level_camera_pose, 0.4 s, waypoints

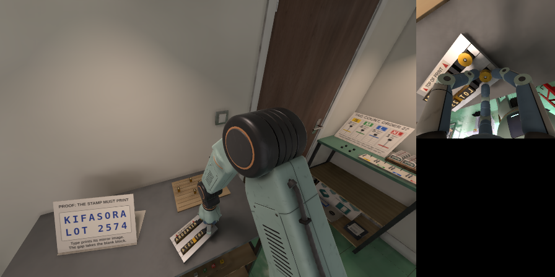R 6 681 343, 0 100 -1, 84 0 -54, 27, tips 0 -21 146, 19 10 146, -19 10 146. Base. Camera 726, 0 52 85, 100 0 0
R502670336500600499584500446027t500500500i500500500m500500500 B500500500

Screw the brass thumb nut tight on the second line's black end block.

R501670336500600500596500528029t500499500i500501501m499501501
